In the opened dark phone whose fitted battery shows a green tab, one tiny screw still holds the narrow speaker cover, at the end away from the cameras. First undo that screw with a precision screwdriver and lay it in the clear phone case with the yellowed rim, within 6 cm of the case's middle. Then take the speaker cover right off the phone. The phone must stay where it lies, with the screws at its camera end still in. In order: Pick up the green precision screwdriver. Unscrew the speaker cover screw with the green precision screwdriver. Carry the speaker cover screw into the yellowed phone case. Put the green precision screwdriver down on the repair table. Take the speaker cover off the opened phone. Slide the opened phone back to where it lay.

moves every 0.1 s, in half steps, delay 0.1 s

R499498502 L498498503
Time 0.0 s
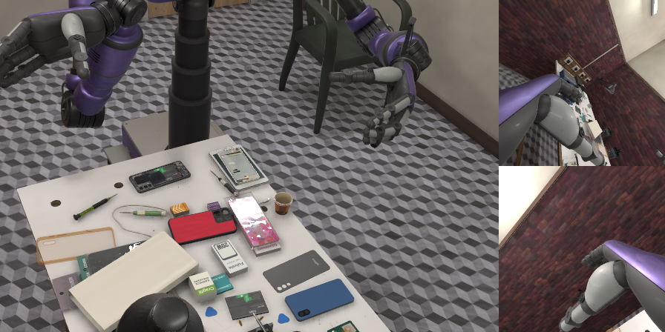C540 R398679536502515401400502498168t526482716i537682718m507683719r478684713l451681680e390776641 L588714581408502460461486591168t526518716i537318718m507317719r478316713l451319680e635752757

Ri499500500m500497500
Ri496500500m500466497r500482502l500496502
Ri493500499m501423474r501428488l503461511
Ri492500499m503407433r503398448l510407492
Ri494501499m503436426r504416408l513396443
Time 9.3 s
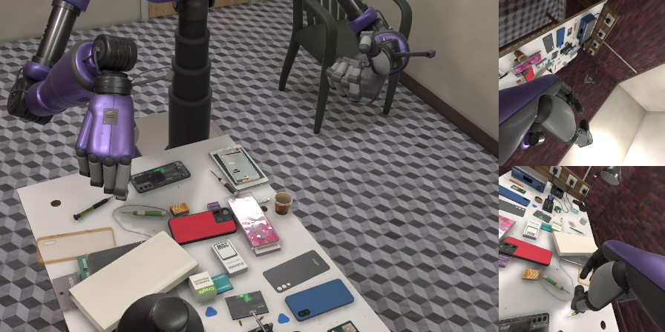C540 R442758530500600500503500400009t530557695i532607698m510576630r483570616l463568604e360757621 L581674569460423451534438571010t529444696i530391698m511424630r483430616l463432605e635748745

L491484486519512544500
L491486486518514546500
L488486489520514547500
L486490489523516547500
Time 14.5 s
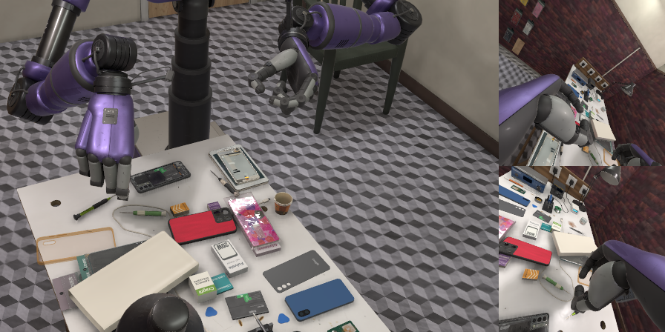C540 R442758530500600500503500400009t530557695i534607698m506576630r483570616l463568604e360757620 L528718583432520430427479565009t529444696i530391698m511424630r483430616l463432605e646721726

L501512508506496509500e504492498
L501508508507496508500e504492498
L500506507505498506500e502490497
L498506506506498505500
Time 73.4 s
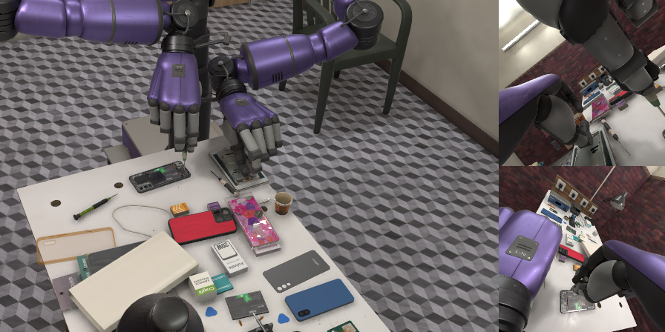C540 R477753574499599489507489401000t528570717i542592719m511591719r482575598l461573589e363662575 L524768560525578443468562572012t529446696i530390698m511424630r483430616l463431604e602702675

hold
R497502500t499506499i498496499m500497499
R498508499
R498512499t499506498
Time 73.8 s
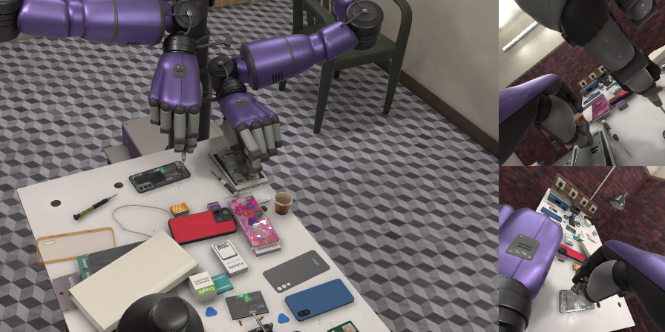C540 R477754574497599489507489401000t528570718i542592720m511592719r482575598l461573589e364662575 L524768560525578443469562572012t529446696i530390698m511424630r483430616l463431604e602702675

R499512502
R499510504
R500506503
R499504502
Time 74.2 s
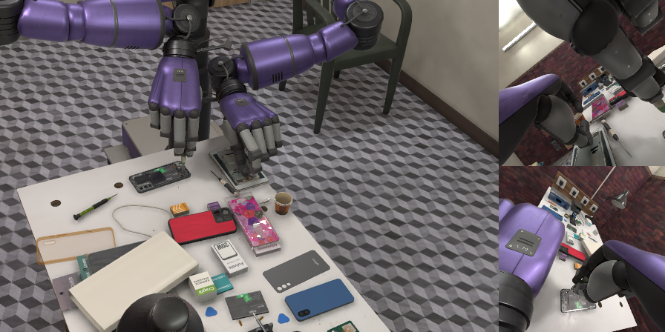C540 R477757574497599489507489401000t528569717i542592720m511592719r482575598l461573589e364664575 L524768560525578443469562572012t529446696i530390698m511424630r483430616l463431604e602702675

R499504502
R498506503
R498508503t500508497i499495498m500496498
Rt500509497
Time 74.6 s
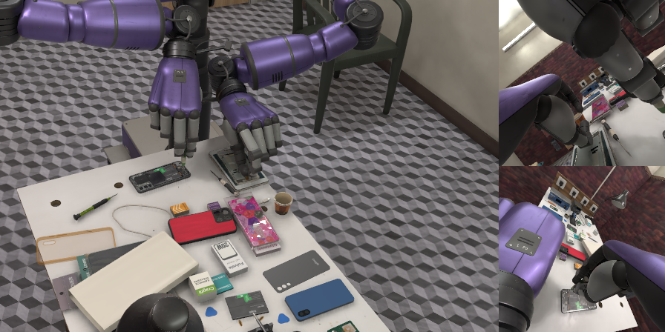C540 R477757574497599489507489401000t528570717i542592720m511591719r482575598l461573589e364664575 L524768560525578443469562572012t529446696i530390698m511424630r483430616l463431604e602702675

Ri499495498
hold
Ri498495498
R498506503500498500500
R498506503500492500500
R496506505502482501500
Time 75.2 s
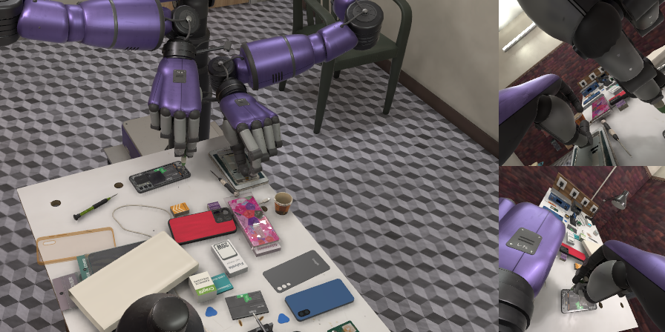C540 R477757574498599488510489401000t528570717i542592719m511591719r482575598l461573589e363664575 L524768560525578443469562572012t529446696i530390698m511424630r483430616l463431604e602702675

R495506504503472500500e446496515
R495506504501462498500
R493506502500452497500
R490506503501444496500e393498547
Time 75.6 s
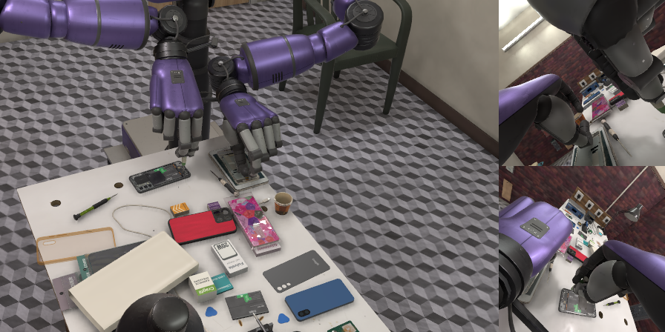C540 R477757574499599488537489408000t528570717i542591719m511591718r482575598l461573589e349662580 L524768560525578443469562572012t529446696i530390698m511424630r483430616l463431604e602702675

R490506503502440497500e386496552
R489506502504440495500e395504557
R490506500503442492500e412504554
R491506498503444492500e429500545
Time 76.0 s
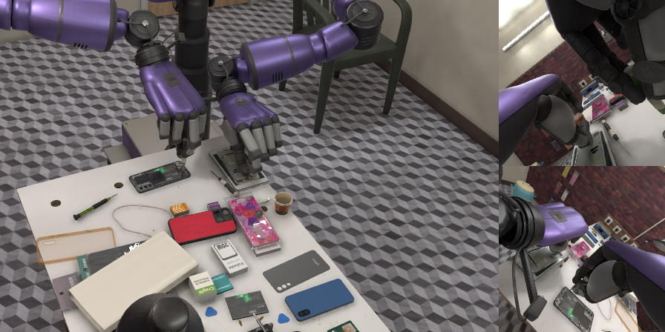C540 R476757574502599490571491431000t528569717i542591719m511591718r482575598l461573589e332660588 L524768560525578443469562572012t529446696i530390698m511424630r483430616l463431604e602702675

R491506498502450491500e453496533
R491506498500458493500e473494520
R492506497502462494500e490496507
R494506498502466497500e504488498 Le502502504
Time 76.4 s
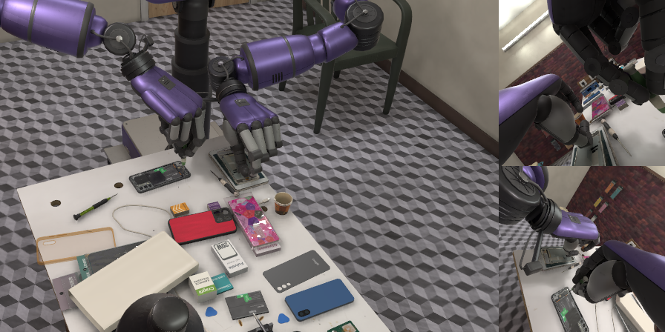C540 R475757574507599492592490463000t528570717i542592719m511591718r482575598l461573589e319658597 L524768560525578443469562572012t529446696i530390698m511424630r483430616l463431604e602702675

R494506498502468497500e516478489 Le499506502
R495506496502470497500
R495506496501472498500
R497506498501472498500e528508479
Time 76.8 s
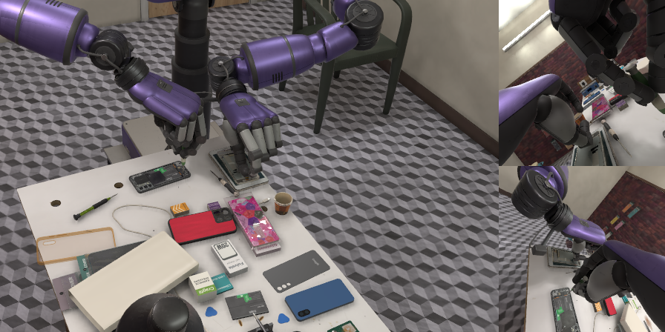C540 R475757574511599495599489488000t528570717i542592719m511591718r482575598l461573589e318654598 L524768560525578443468562572012t529446696i530390698m511424630r483430616l463431604e602702675

R498506499502470501500e528524476 Le500506503
R498506499502470501500e531532476
R498508499503466500500e536540472
R497508500503462500500e541538468
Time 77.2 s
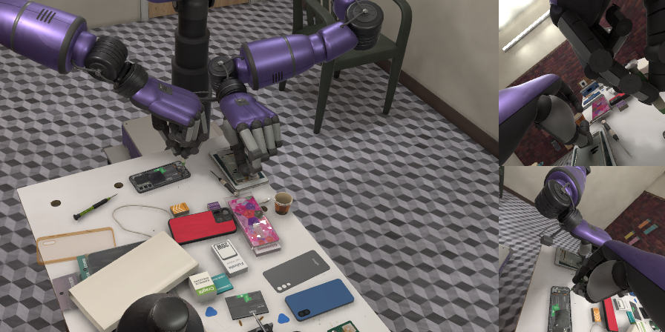C540 R475757573511599497599489512000t528570717i542592719m511591718r482575598l461573589e319657597 L524768560525578443469562572012t529446696i530390698m511424630r483430616l463431604e602702675

R498508499503458500500e550526463
R498508499502450501500
R500506497502444501500
R501506498502442501500
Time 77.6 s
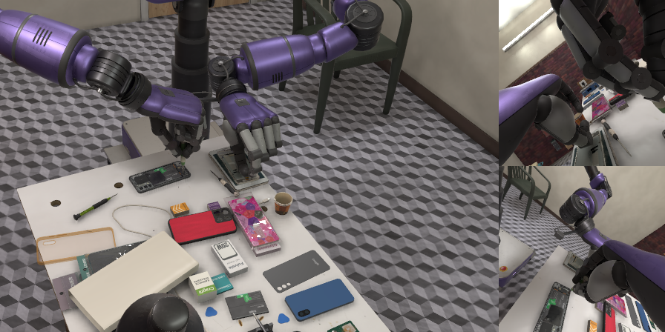C540 R475757573513599503584488552000t528570717i542592719m511591718r482575598l461573589e329664590 L524768560525578443469562572012t529446696i530390698m511424630r483430616l463431604e602702675

R501506498500442503500e609514441
R503506500501442506500
R504506498501440506500
R504506498499440504500e627510450
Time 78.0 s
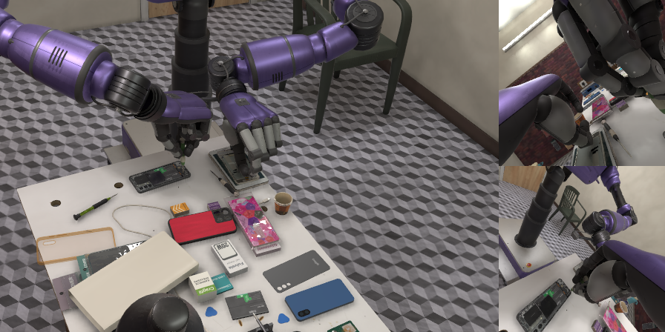C540 R475757572511599508552487584000t528570717i542592719m511591719r482575598l461573589e346666581 L524768560525578443469562572012t529446696i530390698m511424630r483430616l463431604e602702675

R503506500499440504500
R504506501498440506500
R504508501498440506500e632506466
R504506501498440506500e630496472
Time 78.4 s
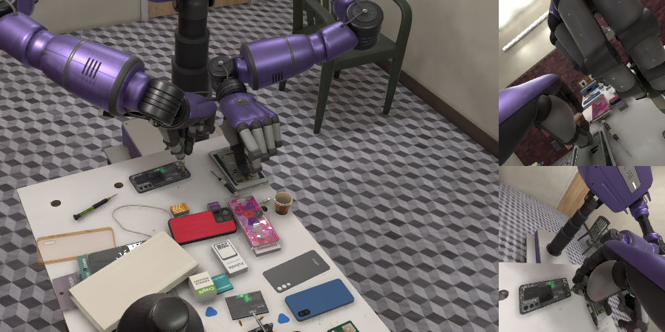C540 R475757572508599512509487599000t528570717i542592719m511591719r482575598l461573589e366666574 L524768560525578443469562572012t529446696i530390698m511424630r483430616l463431604e602702675

R506506502497442508500e631490478
R506506502495448506500
R504506501496456505500e600500490
R500506503498466503500
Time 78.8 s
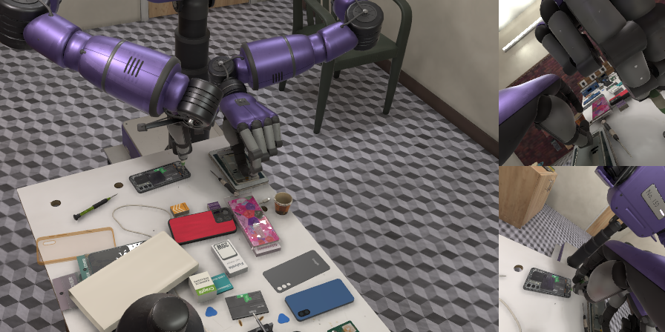C540 R476757572502599513473488596000t528570717i542592719m511591719r482575598l461573589e381664572 L524768560525578443468562572012t529446696i530390698m511424630r483430616l463431604e602702675

R500506503498478503500
R499506504498488503500
hold
R499502502
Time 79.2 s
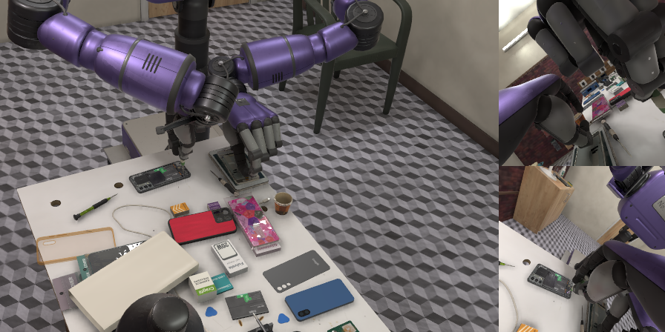C540 R476757572499599512459489591000t528570717i542592719m511591719r482575598l461573589e388663571 L524768560525578443469562572012t529446696i530390698m511424630r483430616l463431604e602702675

R499498502
R500494503
R499490504
R498490503t499506499i499496499m500497499
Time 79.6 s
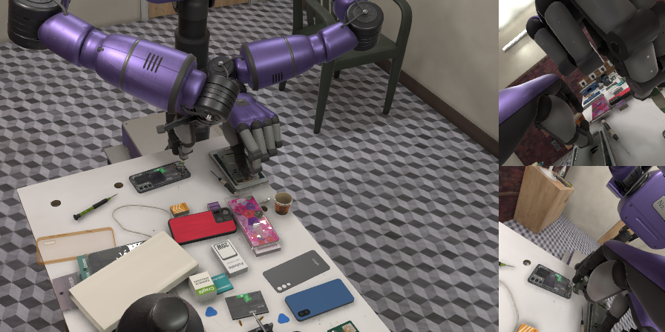C540 R476757572499599512460489591000t528570717i542592719m511591719r482575598l461573589e388662571 L524768560525578443469562572012t529446696i530390698m511424630r483430616l463431604e602702675

R499492502500502500500
R499496502500512500500t499506498
R499496502500528500500e492510501
R493496502500546500500
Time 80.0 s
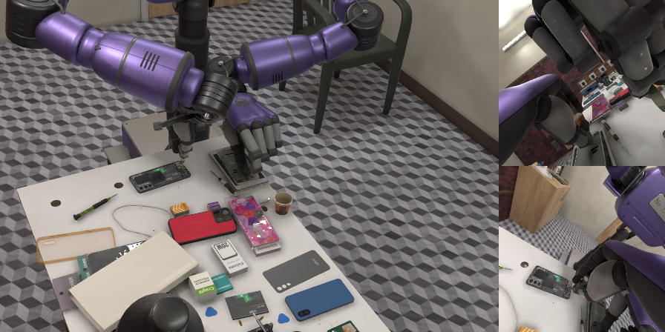C540 R476756572499599512466489593000t528570717i542592720m511591719r482575598l461573589e387662571 L524768560525578443468562572012t529446696i530390698m511424630r483430616l463431604e602702675

R493494502501560498500t499508498i498495498m499496498
R492494504502576497500t500509497
R492492504501588496500t500510497i498494498
R489492504501592496500m500495498e372516534
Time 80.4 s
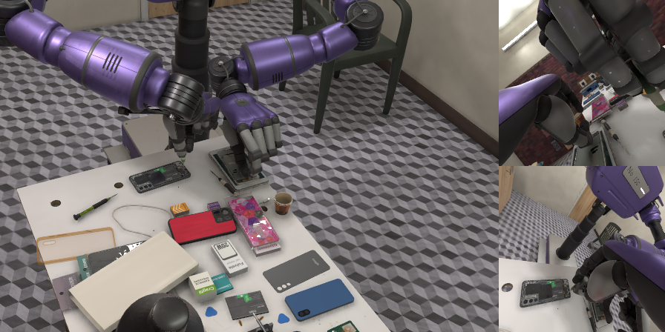C540 R475755572503600509524491597000t528570717i541592720m510591719r482575598l461573589e363664575 L524768560525578443468562572012t529446696i530390698m511424630r483430616l463431604e602702675

R491490506502592494500e369506545
R494492505502586491500e381504549
R495492506502578491500e396502550
R494494508502572491500e417502545
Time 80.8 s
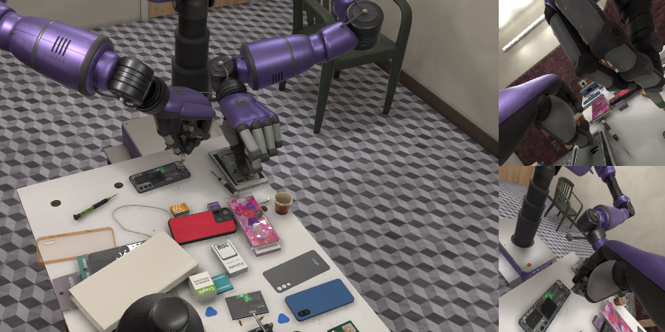C540 R475754572507600504579492561000t528570717i541592720m511591719r482575598l461573589e336661586 L524768560525578443469562572012t529446696i530390698m511424630r483430616l463431604e602702675

R497494508500562493500
R498492506498548493500
R498494506499542494500
R497496508501540496500
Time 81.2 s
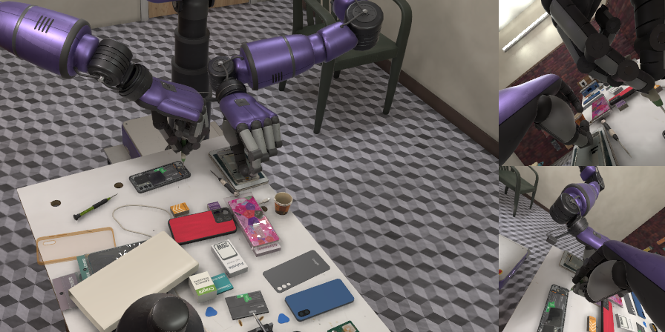C540 R475754573510600500597491523000t528570717i541592720m511591719r482575598l461573589e322659595 L524768560525578443468562572012t529446696i530390698m511424630r483430616l463431604e602702675

R498496506498538496500e488490509
R500496507497536498500
R501496508498534499500
R500498507498534499500e509488494
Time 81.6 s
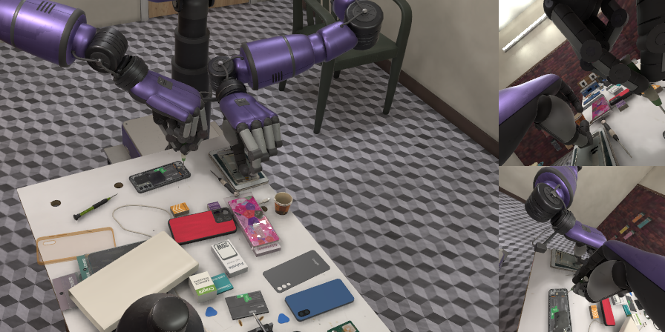C540 R475753573510599497599490494000t528570717i541592720m511591719r482575598l461573589e317657599 L524768560525578443468562572012t529446696i530390698m511424630r483430616l463431604e602702675

R501498506498532499500
R501496508498532499500
R501498508500532500500
R501498506499536502500
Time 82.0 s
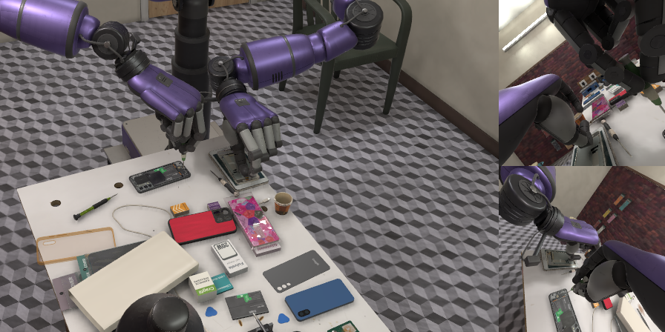C540 R475753574510599494594489467000t528570717i541592720m511591719r482575598l461573589e316657599 L524768560525578443468562572012t529446696i530390698m511424630r483430616l463431604e602702675

R502500507499540502500e536500469
R505498506497540500500
R504500505498540503500
R503498502499544504500
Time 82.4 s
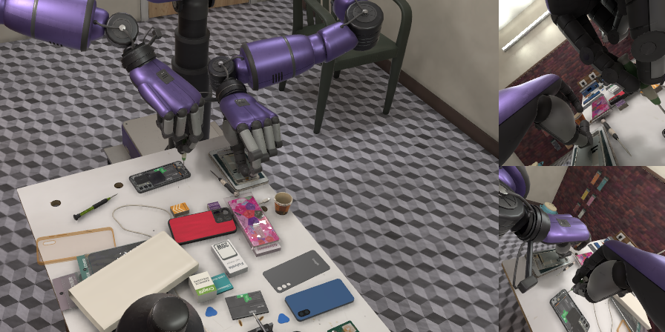C540 R476753574508599491578488439000t528570717i541592720m511591719r482575598l461573589e321659595 L524768560525578443469562572012t529446696i530390698m511424630r483430616l463431604e602702675

R505502504499554504500
R506500505499562504500e624498428
R506500505499564504500e642494426
R508500503500564507500e655494429
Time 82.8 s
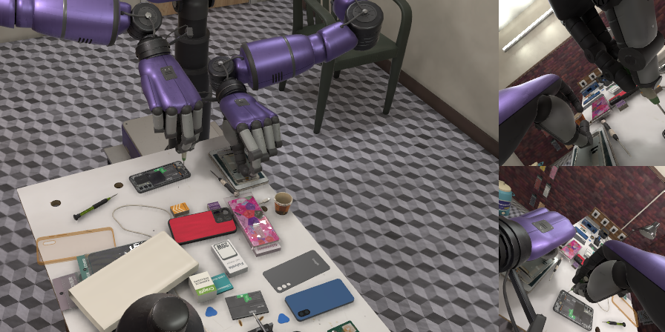C540 R476753574506599490548488413000t528570717i541592720m511591719r482575598l461573589e334660587 L524768560525578443469562572012t529446696i530390698m511424630r483430616l463431604e602702675

R508502503500558510500
R505500504500546510500
R503500502498528509500
R500500503500510507500
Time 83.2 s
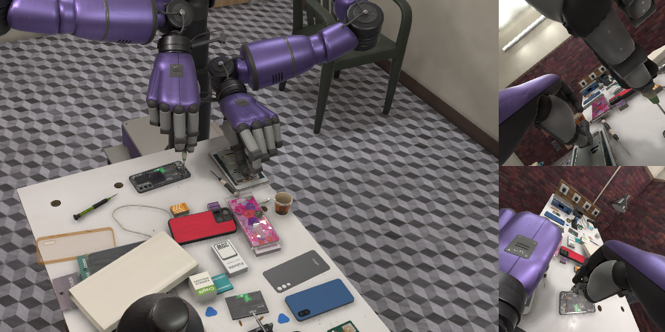C540 R477753574500599489507489401000t528570717i541592720m511591719r482575598l461573589e362660576 L524768560525578443468562572012t529446696i530390698m511424630r483430616l463431604e602702675

hold
hold
Rt499506498i499495498m500497498
R499500504
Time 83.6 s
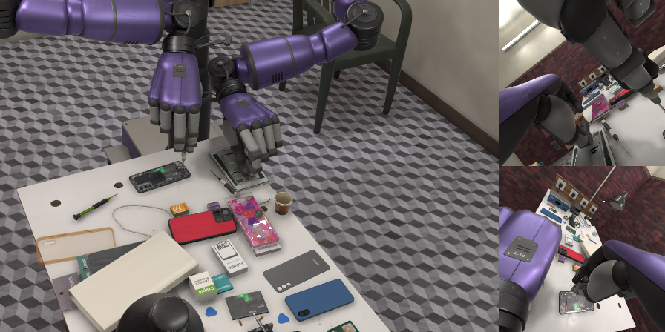C540 R477753574498599489507489401000t528570717i541592720m511591719r482575598l461573589e364660575 L524768560525578443469562572012t529446696i530390698m511424630r483430616l463431604e602702675

R502506504
R504510505m500497499
R502512504
R500510503
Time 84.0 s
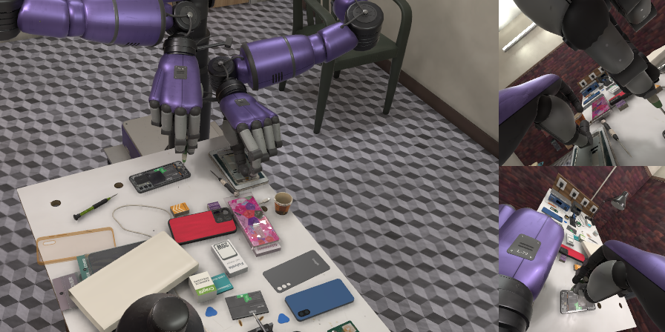C540 R477755574497599489507489401000t527569717i542591719m511591719r482575598l461573589e365661575 L524768560525578443469562572012t529446696i530390698m511424630r483430616l463431604e602702675

R499508502
R499506502
R499506504
R499504504e508504499
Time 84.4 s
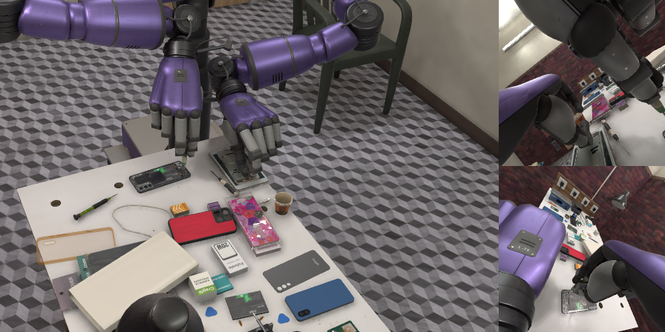C540 R477757574497599489507489401000t527569717i542591719m511591719r482575598l461573589e365662575 L524768560525578443469562572012t529446696i530390698m511424630r483430616l463431604e602702675

R500504503e511500498
R499506502t500508497
Rt500508498
hold
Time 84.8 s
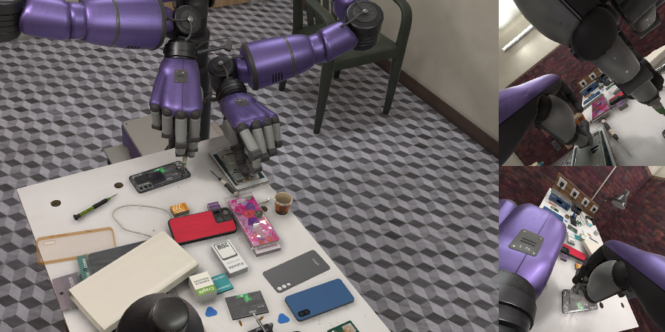C540 R477757574498599489507489401000t528569717i542591719m511591719r482575598l461573589e366662575 L524768560525578443468562572012t529446696i530390698m511424630r483430616l463431604e602702675

Rt500510497i498494498m500496498
hold
R499502502
R498496503
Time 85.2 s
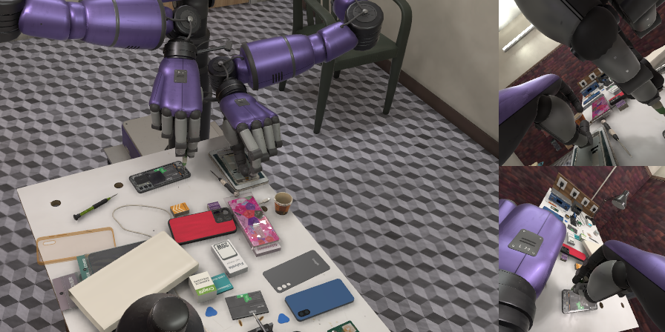C540 R477757574498599489507489401000t528570717i542592720m511591719r482575598l461573589e365662575 L524768560525578443469562572012t529446696i530390698m511424630r483430616l463431604e602702675

R498492503
R498492503t500508497i499495498
R498498503t499506498m500497499
R498502503
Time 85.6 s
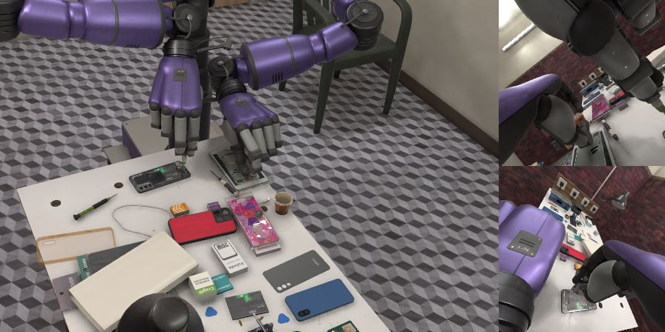C540 R477756574498599489507489401000t528569717i542591719m511591719r482575598l461573589e365661575 L524768560525578443469562572012t529446696i530390698m511424630r483430616l463431604e602702675

R498504503
R500506503
R500504503
Rt500508498
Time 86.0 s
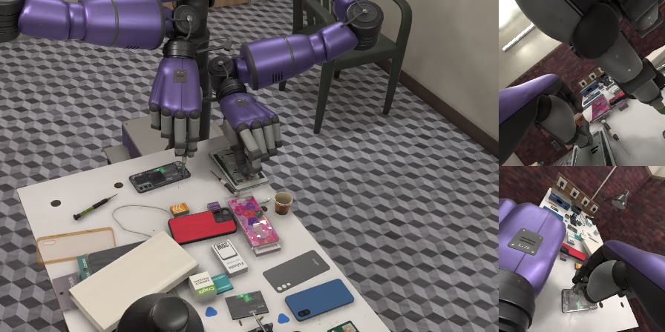C540 R477757574498599489507489401000t527569717i542591719m511591719r482575598l461573589e365662575 L524768560525578443469562572012t529446696i530390698m511424630r483430616l463431604e602702675

Rt500509497i498495498m500496498
Rt500510497
Rt500510497i498494498
R498500503
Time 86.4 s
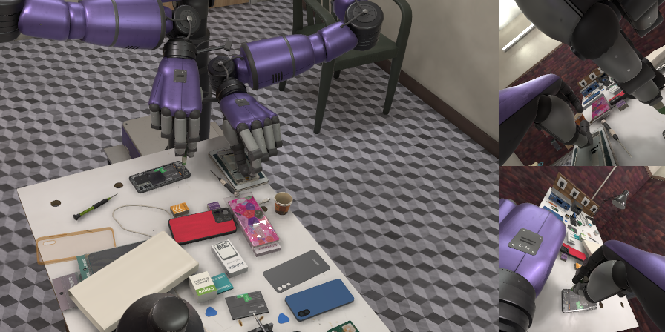C540 R477757574498599489507489401000t528570717i542591719m511591719r482575598l461573589e365662575 L524768560525578443469562572012t529446696i530390698m511424630r483430616l463431604e602702675

R498494503
R499492502
Rt499507498i499496499m500497499
R499498502
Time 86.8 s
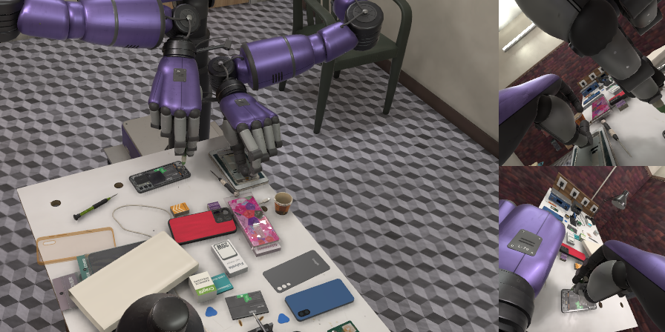C540 R477756574498599489507489401000t528569717i542592720m511591719r482575598l461573589e365662575 L524768560525578443469562572012t529446696i530390698m511424630r483430616l463431604e602702675

R499502502
R499504502
R499506502
R499504502
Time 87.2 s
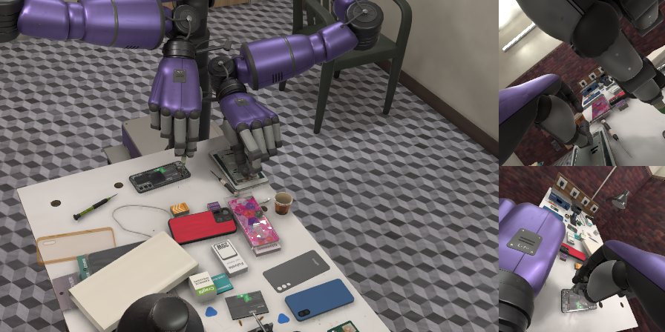C540 R477757574497599489507489401000t528569717i542592720m511591719r482575598l461573589e365662575 L524768560525578443469562572012t529446696i530390698m511424630r483430616l463431604e602702675

hold
Rt500509497i498495498m500496498
R499504504t500510497i498494498
hold
R498500503
